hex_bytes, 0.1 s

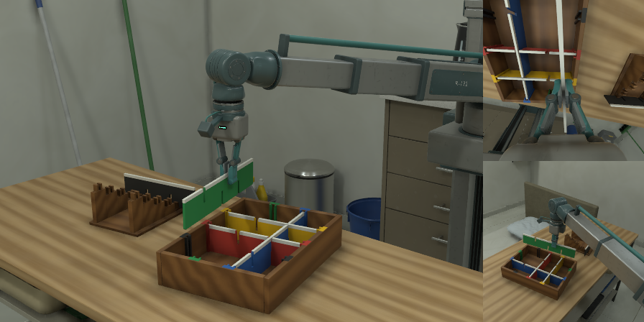R -37 482 1422, -2 100 -3, -91 -1 42, 4. Base. Camera 1470, -1 30 95, 100 2 0

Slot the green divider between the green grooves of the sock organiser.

8077AA85A80180681BFFF800800800
